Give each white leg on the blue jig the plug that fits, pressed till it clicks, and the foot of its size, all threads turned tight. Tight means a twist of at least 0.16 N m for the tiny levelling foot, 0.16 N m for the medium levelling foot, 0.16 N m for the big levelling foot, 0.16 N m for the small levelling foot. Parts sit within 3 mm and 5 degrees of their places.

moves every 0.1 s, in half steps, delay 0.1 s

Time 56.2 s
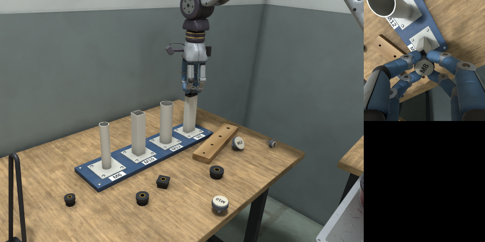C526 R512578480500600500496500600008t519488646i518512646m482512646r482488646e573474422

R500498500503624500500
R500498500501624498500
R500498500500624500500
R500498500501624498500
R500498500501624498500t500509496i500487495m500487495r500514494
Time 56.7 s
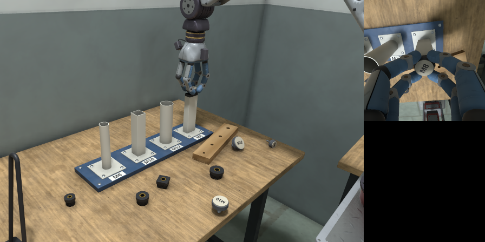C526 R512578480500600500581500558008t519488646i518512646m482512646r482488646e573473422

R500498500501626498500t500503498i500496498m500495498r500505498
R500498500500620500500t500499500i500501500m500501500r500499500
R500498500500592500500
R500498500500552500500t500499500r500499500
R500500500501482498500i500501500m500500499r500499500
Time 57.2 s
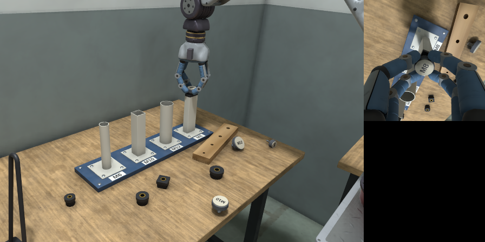C526 R512578480500600500592500461012t519486646i518514646m482514646r482486646e573473422

R500500500500416500500t500497500i500503500m500502500r500497500
R500500500500382500500t499496500m500503500r500497500
R500498500499374502500i500502499m500504500r500497499
R500500500499374502500t500499500
R500500500499374502500m500501500r500500499
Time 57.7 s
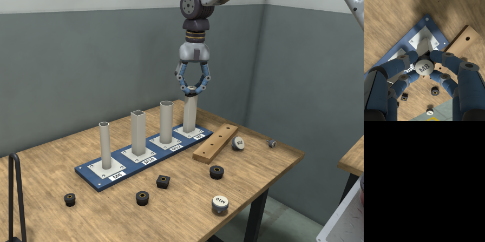C526 R512578480500600500597500524018t518483646i518517646m482517646r482483646e573473422

R500500500500374500500i500501500r500499500
R500500500500374500500t500499500i500501501r500499501
R500500500500374500500
R500500500497376500500t500499501i500501501m500501501
R500500500497376500500m500501500
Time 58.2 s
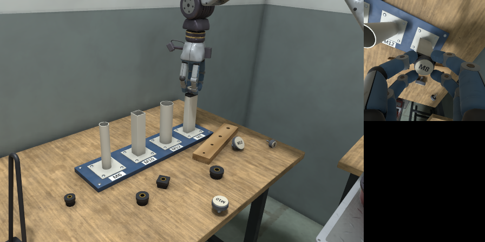C526 R512578480500600500521500598020t519482646i518518646m482518646r482481646e573473422

R500500500499374502500
R500500500500374500500
R500500500500374500500
R500502500499374502500
R500500500499374502500
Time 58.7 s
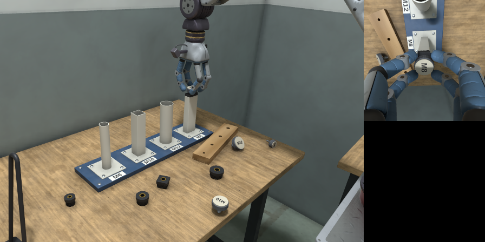C526 R512578480500600500422500562021t519482647i518519647m482519646r482481647e573473422

R500500500499374502500
R500500500500374500500
R500500500500374500500
R500500500500374500500
R500500500497376500500
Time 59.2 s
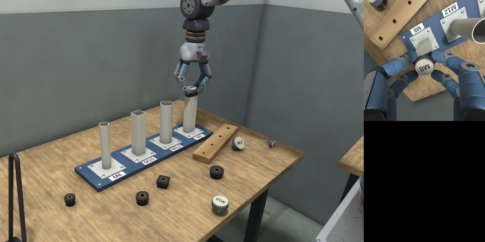C526 R512578480500600500415500447021t519482647i518519647m482519646r482481647e573473422

R500500500497382500500t500503500i500498500m500499500r500502500
R500500500500414500500t500506500i500495500m500496500r500505500
R500498500502452501500i500495500
R500500500500480500500t500506500i500495500m500496500r500505500
R500500500t500500499i500499500m500496500r500505500
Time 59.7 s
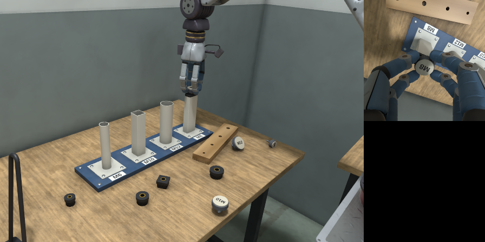C526 R512578480500600500473500404014t519486647i518516647m482516646r482484647e573473422

Rt499504498i500495498m500497499r500504498
Rt499508496i500488495m500490496r500511495
R500500500500506500500t500512495i500485493m500487494r500514493
R500500500500528500500i500486494r500513494
R500498500500556500500t500510496i500487495
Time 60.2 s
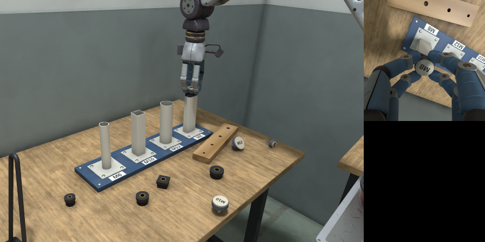C526 R512578480500600500472500404009t519489646i518513646m482514646r482487646e573474422

R498498499501586498500
R498498499501606498500t499508497
R500498500503616500500
R500498500502618501500t499510496i500486494m500487495r500514494
R500498500500620500500t499511495i500484493m500485494r500516493
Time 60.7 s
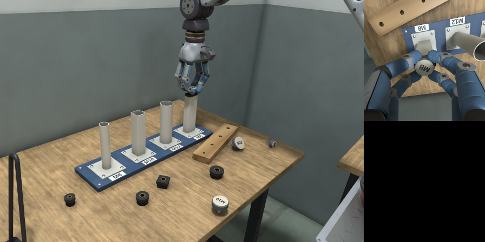C526 R512578480500600500410500457008t519489646i518513646m482513645r482487646e573473422

R499498502500620500500t499513494i500482492m500483493r500518492
R499498502501620498500
R500498500501620498500
R500498500501620498500
R500498500503618500500
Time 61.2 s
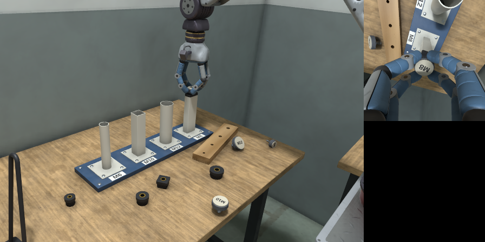C526 R512578480500600500413500549007t519489646i518512646m482513645r482487646e573474422

R500498500503618500500
R500498500500620500500
R500498500500620500500
R500498500501620498500
R500498500501618498500
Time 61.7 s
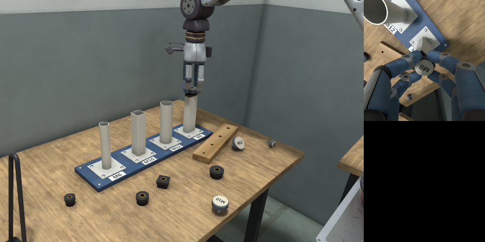C526 R512578480500600500511500599007t519489646i518512646m482513645r482488646e573473422

R500498500501618498500
R500498500501614498500
R500498500501606498500
R500498500500590500500t499510496i500486494m500486494r500515494
R500498500500574500500t499512495i500484493m500484493r500516493
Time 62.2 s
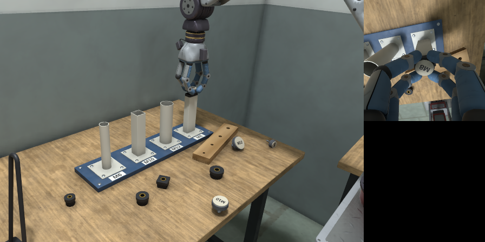C526 R512578480500600500589500546007t519489646i518512646m482513646r482488645e573473422

R500498500500558500500i500483492m500483492
R500498500500542500500
R500498500500524500500t500513494r500516492
hold
R500500500500500500500
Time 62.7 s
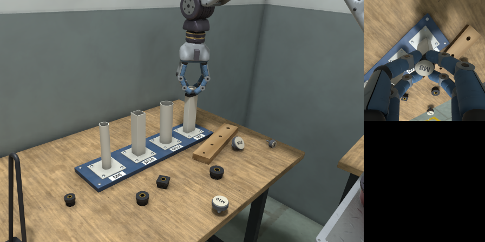C526 R512578480500600500599500511005t519489646i518510645m482513645r482489645e573473422

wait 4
Rt499512494i500483492r500517492
Rt499509496i500487494m500486494r500513494
Rt499500499i500498498m500496498r500502498
Rt499493501i500507501m500504501r500494501
Rt499491501i500509501m500506501r500492501
Rt499491501i500510502r500491502
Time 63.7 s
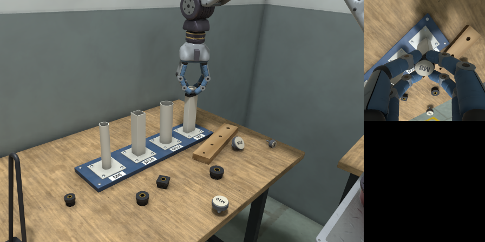C526 R512578480500600500599500512007t519488646i518511645m482514645r482488645e573473422

Ri500510502m500505501r500490502
Rt500499500i500504501m500502501r500496501
Ri500500501r500499500
R500498500i500498500m500499500r500502500
R500496500t500501500
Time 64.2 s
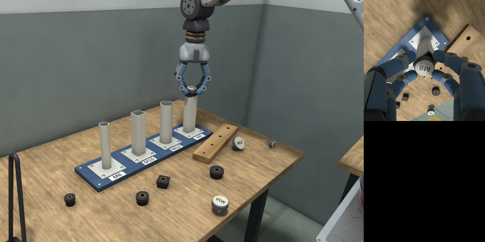C526 R512578480500600500599500511024t519480647i518520647m482520647r482480647e573473422

R501482498502498501500
R501466496505498504500t500499500i500500499m500501500r500499500
R508464476510494510500t500496500i500504500m500504500r500496500
R515478452517490517500t500493500i500507500m500507500r500492500
R526498423522482524500t500494500i500507500
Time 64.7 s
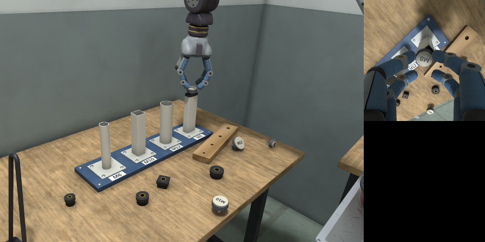C526 R513572475493599507599506515029t519477647i518522647m482522647r482478647e579466415

R533518403526476526500
R536532393525470523500m500502500
R535540390523468516500
R533550393514466508500
R532556395507464497500
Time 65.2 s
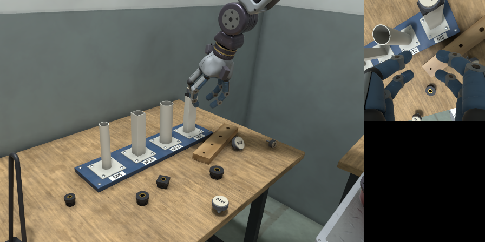C526 R520579452473594522590517539037t519474647i518527647m482526647r482473647e591456399

R529562402498464486500
R526566405491466479500
R522572418485468472500
R519576430482472467500
R512572452483478468500
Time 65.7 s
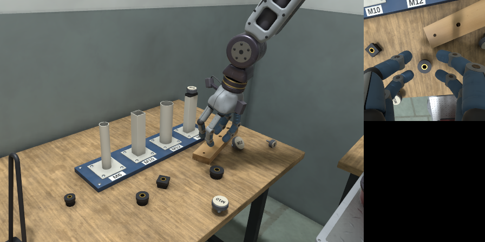C526 R528598426486599508575505566037t519474647i518527647m482526647r482473647e583458396

R508566469484484474500
R503550485490492483500
R502536494494496491500
R500518500
hold
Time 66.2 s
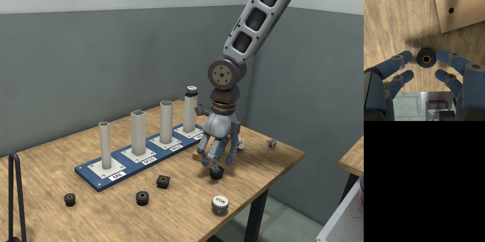C526 R530610422500600500570500572037t519474647i518527647m482526647r482473647e571465401

hold
hold
R502510501
R503520502500498500500
R503526502
R503524500t500502500i500498500m500498500r500503500
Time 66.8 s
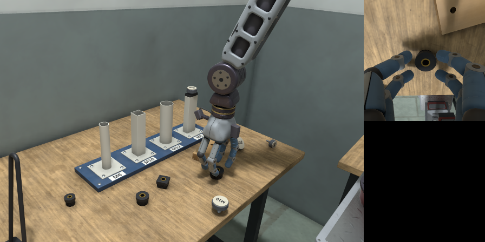C526 R530613422500600500569500572037t519474647i518527647m482526647r482473647e570466402

R500520500t500505500i500495500m500494500r500506500
R500514500t500505500
Rt500505500i500495500m500494500r500506500
Rt500505500i500495500m500494500r500506500
R500500500t500505500i500495500m500494500r500506500
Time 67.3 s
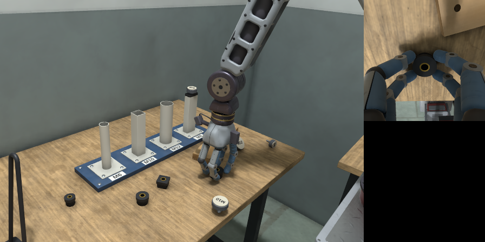C526 R530616422500600500569500572026t519479647i518521647m482520647r482479647e567469404

Rt500503500i500495500m500499500r500506500
Rt500503499i500496499m500495498r500505498
Rt500508497i500489496m500487495r500512495
Rt500513494i500482492m500479491r500518491
Rt500514494i500480491m500479491r500520491
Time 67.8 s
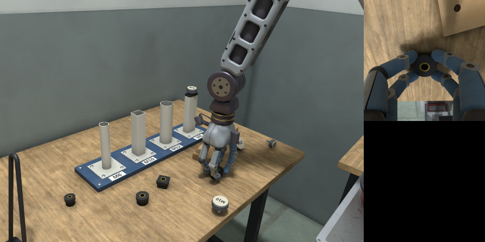C526 R530616422500600500569500572019t519483646i518518646m482517646r482484646e567469404

R500496500i500481492
R499480502503500502500m500481492
R494458505504500508500
R480436520510500517500
R466424537516500526500
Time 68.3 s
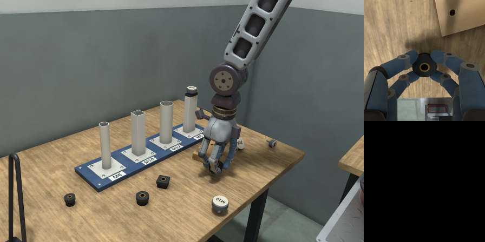C526 R529611423496600502569501572018t519484646i518518646m482516646r482484646e570466402

R454416550517500527500
R445416559515500523500
R438416566
R434420568500500500500
R432426570492500484500
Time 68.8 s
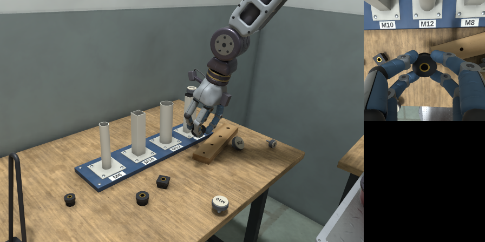C526 R514587439479597512569505573018t519484646i518518646m482516646r482484646e583459398

R436436565486500475500
R443450558483500473500
R456464547485500477500
R469484532490500483500
R482498519
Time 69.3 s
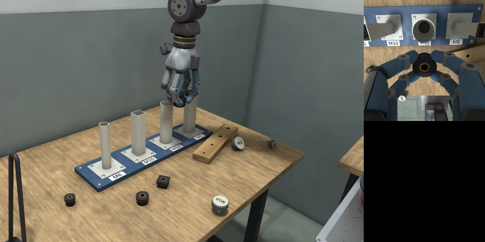C526 R501575452500600500569500572018t519484646i518518646m482516646r482484646e571468408

R490504510
hold
hold
hold
R490500507
R480502518
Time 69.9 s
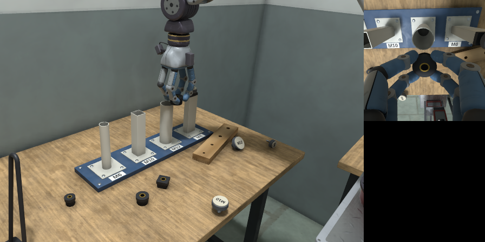C526 R500576454500600500569500572018t519484646i518518646m482516646r482484646e570469409

R474504523
R476504522
R480508518
R485508514
R490508510
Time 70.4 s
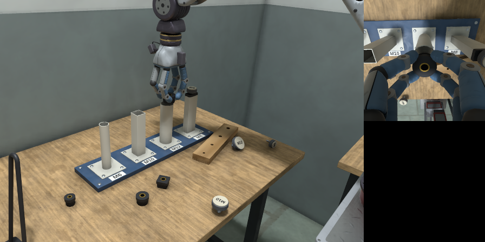C526 R494577459500600500569500572018t519484646i518518646m482516646r482484646e565473412

R493504507
R498506503
R500510500
R500512500
R500512500
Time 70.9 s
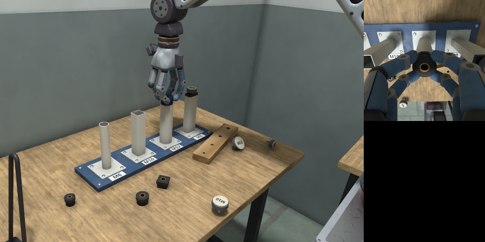C526 R493579460500600500569500572018t519484646i518518646m482516646r482484646e564475413

R500508500
Rt499512495i501481492m501481492r501519492
Ri501481492m501481492r501518492
Ri501481492m501481492r501518492
Rt499509497i501486495m501486495r501514495
R500504500t500503499i500495499m500495499r500505499
R500508500t500499500i500501500m500501500r500499500
hold
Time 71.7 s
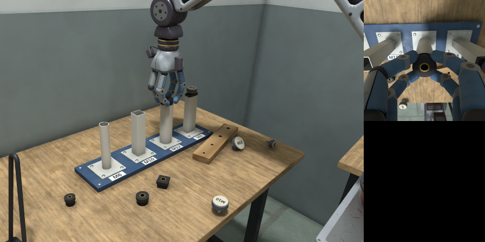C526 R493581460500600500569500572019t519483646i518518646m482517646r482483647e563476414

hold
Rt500499500i500500499m500500499r500500499
R500496500t500497500i500502500m500502500r500498500
R500488500t500493500i500506500m500506500r500493500
R500480500t499492500i500508500m500508500r500492500
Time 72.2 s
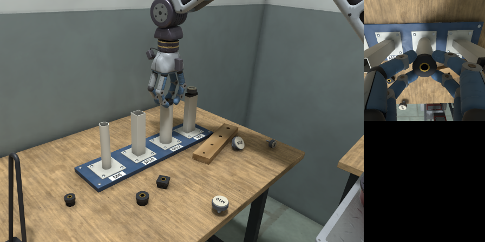C526 R493581460500600500569500572025t519480646i518521646m482520646r482481646e563476414

R505480496t499495500i500506500m500506500
R510488490t499502500i500499500m500498500r500502500
R513496485t500507500i500493500m500492500r500508500
R514500483t500511500i500489500m500489500r500511500
R513500489t500511500i500489500m500489500r500511500
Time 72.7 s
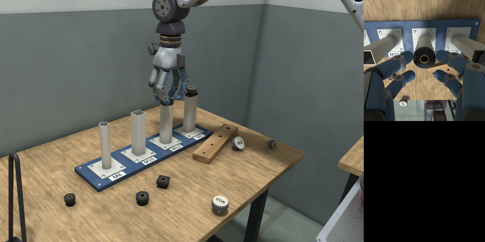C526 R494578458500600500569500572031t518477646i518524646m482523646r482477646e565474412

Rt500504500i500490500m500496500r500504500
R500502500t500504500i500496500m500496500r500505500
Rt500503500i500496500m500497500
Rt500504499i500497499m500495499r500505499
Rt500501500i500500501m500499500r500501500
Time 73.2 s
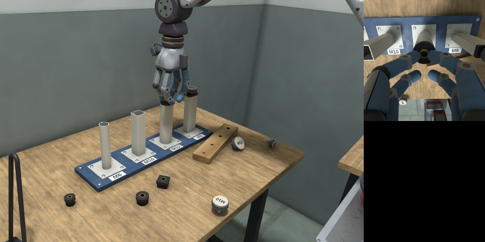C526 R496578457500600500569500572010t518487646i518513646m482513646r482487646e566472411

Rt500502500i500497500m500497500r500503500
Rt500503501i500497501m500496501r500504501
Rt500504500i500495500
Rt500504500i500495500m500495500r500505500
Ri500497500m500498500r500502500
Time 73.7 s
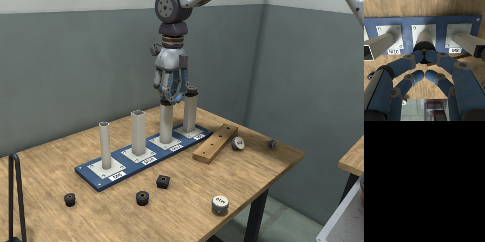C526 R496578457500600500569500572000t518492646i518508647m482508647r482492647e566472411

Rt500511495i500484492m500483492r500517492
R500504500t500525485i500465476m500464475r500536475
R500512500t500530480i500459468m500458467r500542467
R500520500t500523486i500467478m500466477r500534477
R500526500t500524485i500465475m500464474r500536474
R502536501t500535472i500452454m500451452r500549452
